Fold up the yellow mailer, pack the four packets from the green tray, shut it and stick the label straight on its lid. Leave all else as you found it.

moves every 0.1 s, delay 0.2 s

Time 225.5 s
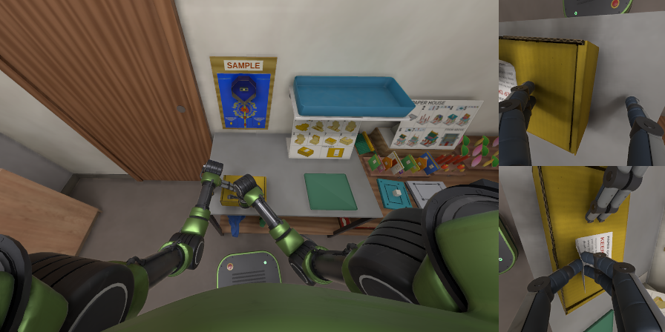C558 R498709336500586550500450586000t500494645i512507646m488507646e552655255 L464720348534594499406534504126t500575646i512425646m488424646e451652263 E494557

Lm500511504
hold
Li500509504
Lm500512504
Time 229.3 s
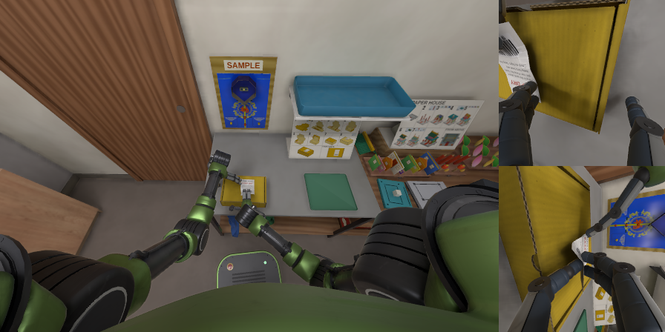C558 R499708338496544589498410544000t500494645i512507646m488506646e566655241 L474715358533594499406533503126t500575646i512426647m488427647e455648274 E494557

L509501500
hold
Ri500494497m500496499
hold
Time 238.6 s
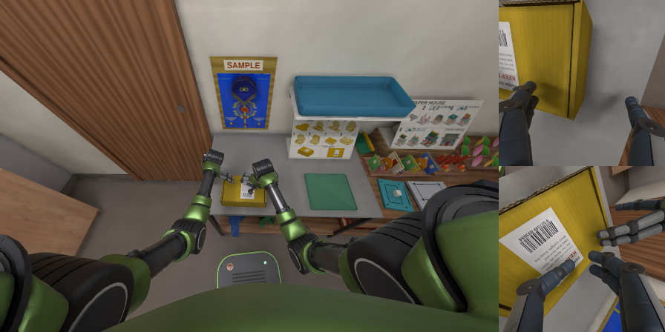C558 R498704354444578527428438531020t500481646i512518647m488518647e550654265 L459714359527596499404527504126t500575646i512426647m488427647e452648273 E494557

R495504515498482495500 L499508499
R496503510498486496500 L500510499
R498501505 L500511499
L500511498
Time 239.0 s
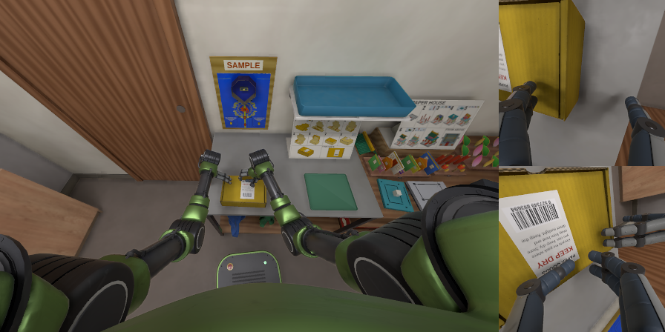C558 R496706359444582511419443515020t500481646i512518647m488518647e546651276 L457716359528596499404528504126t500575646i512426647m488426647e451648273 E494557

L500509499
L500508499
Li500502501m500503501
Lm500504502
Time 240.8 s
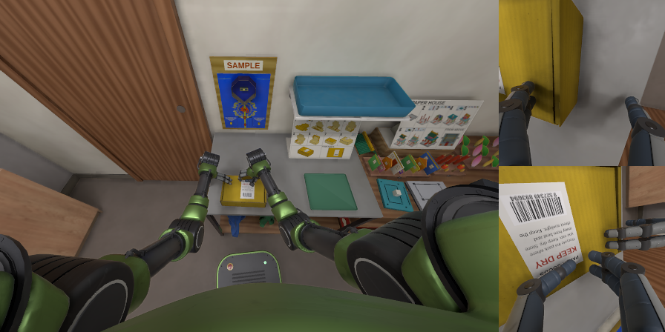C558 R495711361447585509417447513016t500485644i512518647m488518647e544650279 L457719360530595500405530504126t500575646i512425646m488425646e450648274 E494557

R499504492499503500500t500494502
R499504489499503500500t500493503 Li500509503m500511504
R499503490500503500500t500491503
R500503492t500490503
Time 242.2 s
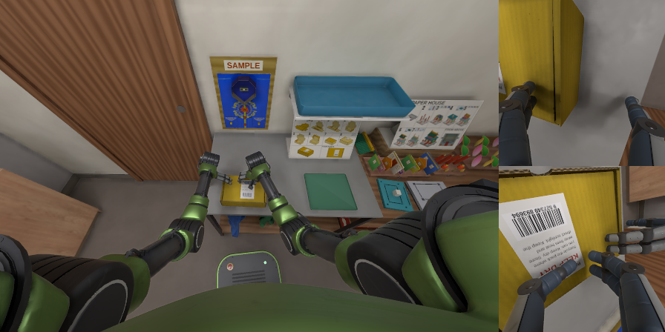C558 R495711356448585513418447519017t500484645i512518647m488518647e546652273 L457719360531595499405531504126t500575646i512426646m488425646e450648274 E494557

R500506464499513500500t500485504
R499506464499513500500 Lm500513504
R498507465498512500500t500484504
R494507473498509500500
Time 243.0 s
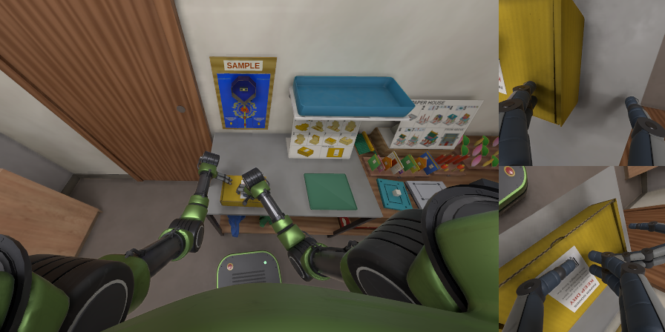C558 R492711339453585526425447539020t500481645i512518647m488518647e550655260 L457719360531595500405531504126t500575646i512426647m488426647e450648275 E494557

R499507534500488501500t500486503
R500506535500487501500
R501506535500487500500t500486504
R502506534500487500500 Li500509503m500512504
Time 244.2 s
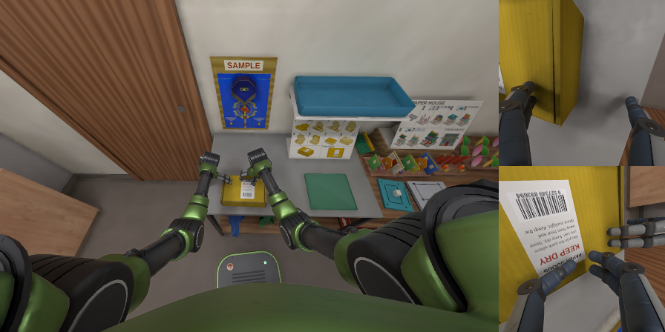C558 R499710360448584511417446515018t500483645i512518647m488518647e546651276 L457719360531595499405531504126t500575646i512426646m488425646e450648274 E494557

R501507464499513500500t500482504 Li500509504
R499507463499513499500t500482504
R499508463498513500500 Lm500514505
R501508465498512500500t500482503
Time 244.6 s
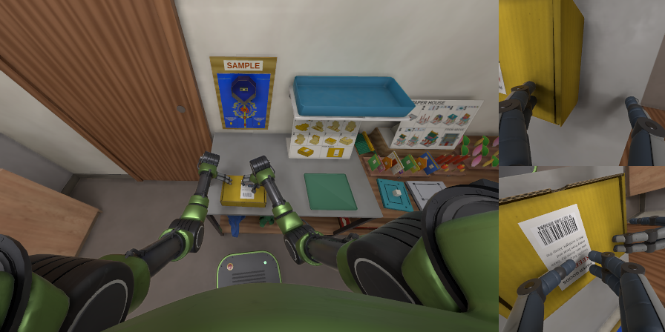C558 R500710349450584520420446528019t500482646i512518647m488518647e550654265 L457719360531595500405531504126t500575646i512426646m488425646e450648274 E494557

R505508468498511500500
R510508478498507500500 Li500510503
R514507492498502500500
R514506507498496500500t500481503 Lm500514504
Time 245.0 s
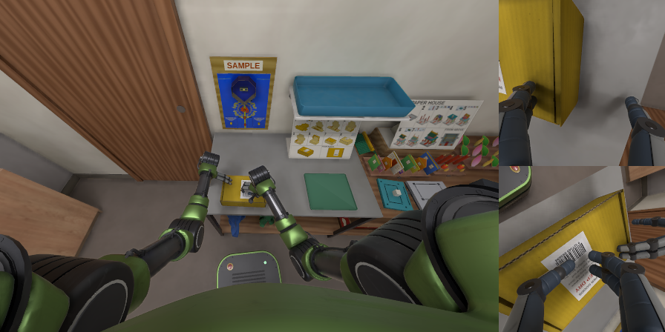C558 R501711340453585525424447537019t500482646i512518647m488518647e554656255 L457719360531595499405531504126t500575646i512426647m488426647e450648274 E494557

R511506520499491500500
R507505529499488500500t500480503
R504506534500487500500
R502506535500487500500
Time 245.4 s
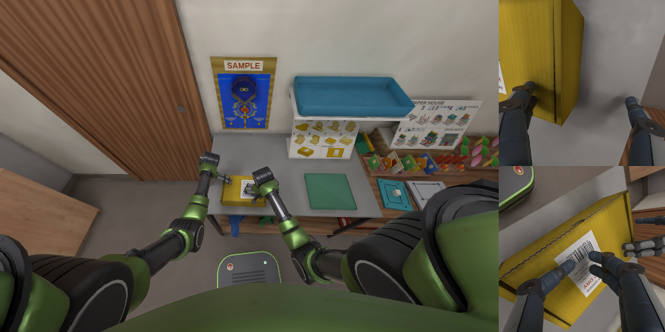C558 R505710344451585520422447532020t500480645i512518647m488518647e553655260 L457719361530595500405530504126t500575646i512427647m488426647e450648275 E494557

R502507535500487500500 Li500508503
R502505534500487500500t500483504
R503503532501488501500
R507496524501491504500 L500504498
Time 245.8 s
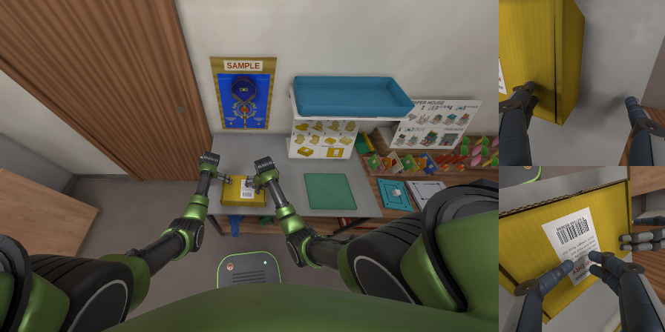C558 R505710356448585512417447519021t500479645i512518647m488518647e549653272 L457719360530595500405530504126t500575646i512427647m488426647e450648275 E494557

R513485514502496507500t500485504 L500499498
R523475502502502509500t500477501i500509500m500509500 L497490497499500502500i500508503
R534468491502508509500t500479498i500512499m500512499 L491480495499500500500m500512504
R544466482502514507500t500498497 L481470491500500496500
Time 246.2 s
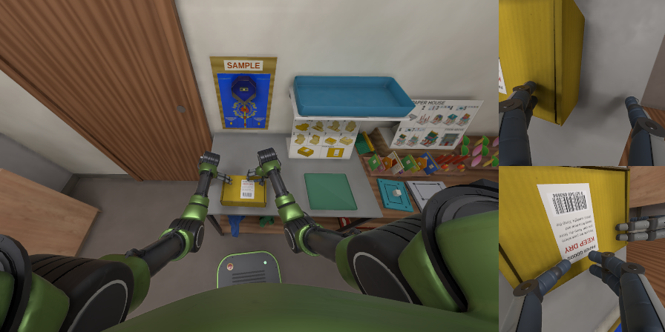C558 R508707361443582509419442513033t500468649i512518647m488518647e550652274 L457718359530595499405530504126t500575646i512428647m488428647e451648273 E494557

R550468476502518506500t500510498i500507500m500507500 L469465486500500492500i500496498m500496499
R547472476502518504500t500514498i500503500 L463467485500500489500i500493498m500490497
R539478481501516503500t500509499 L467474487499500490500m500489497
R526486489501511502500 L477483492499500493500i500496499
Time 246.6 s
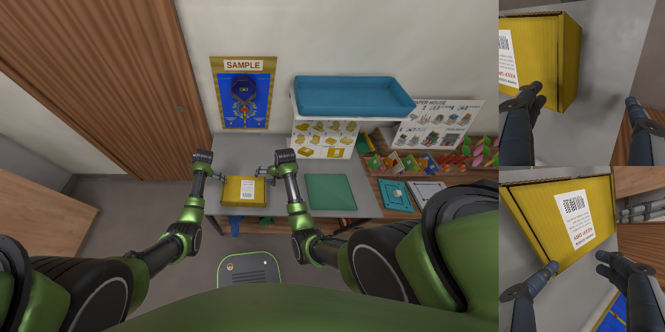C558 R524695355439576521428435525050t500463646i512529646m488529646e556655261 L450708356536593499407536504123t500575646i512432649m488436650e446650268 E494557

R513494495
L496497499500500499500i500499499m500498499
hold
hold
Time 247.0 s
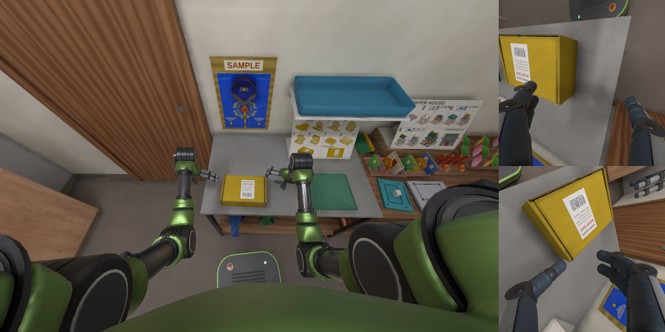C558 R533690352440574530433433533044t500468645i512530646m488530647e557655257 L442702353544590498410544503126t500575646i512427647m488427647e444650268 E494557

hold
hold
hold
hold
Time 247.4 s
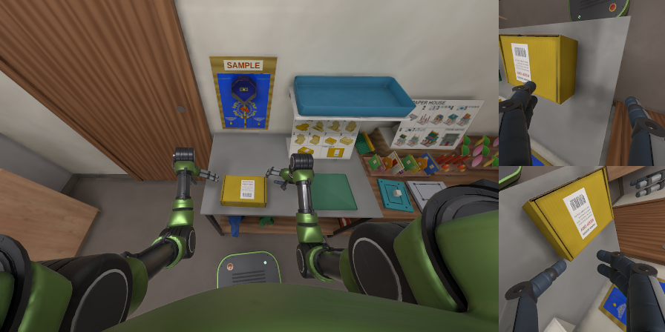C558 R533690352440574530433433533044t500469645i512530646m488530647e557655257 L442702353544590498410544503126t500575646i512426646m488426647e444650268 E494557

hold
hold
hold
hold
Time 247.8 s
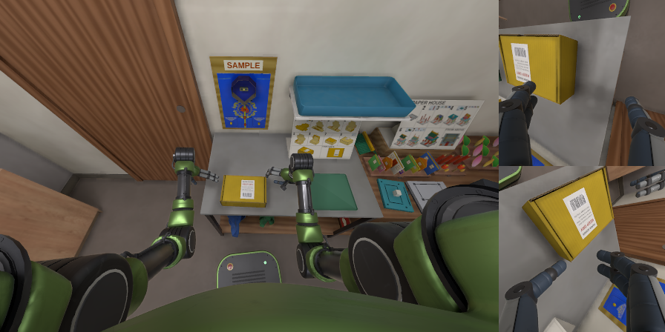C558 R533690352440574530433433533044t500469645i512530646m488530647e557655256 L442702353544590498410544503126t500575646i512426646m488426647e444650268 E494557

hold
hold
hold
hold
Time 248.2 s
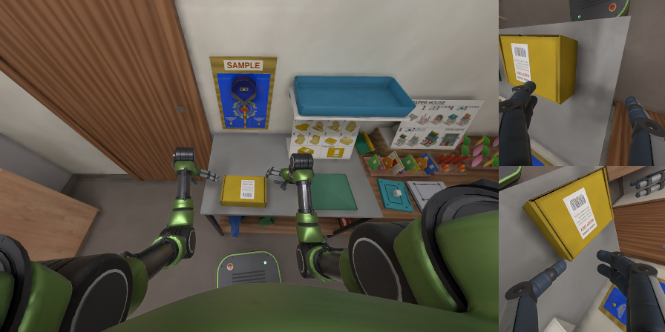C558 R533690352440574530433433532044t500469645i512530646m488530647e557655257 L442702353544590498410544503126t500575646i512426646m488426647e444650268 E494557

done
